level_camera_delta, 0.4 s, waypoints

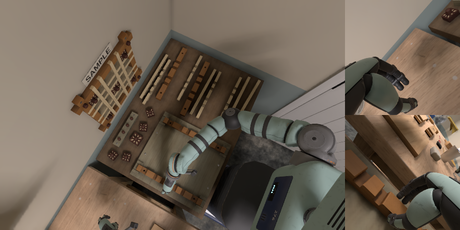R -11 1049 -30, -3 100 2, -48 1 -88, 29, tips 12 19 104, 18 61 105, 3 61 105. L -248 981 -173, 0 100 0, 88 0 -48, 25, tips 12 -20 104, 18 -58 105, 4 -58 105. Base. Camera 1091, 0 96 28, 100 0 0

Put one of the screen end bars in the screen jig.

R510469538500514500504t500498500i500502500m500501500 L500500500500500500501t500500500i499500500m500500500
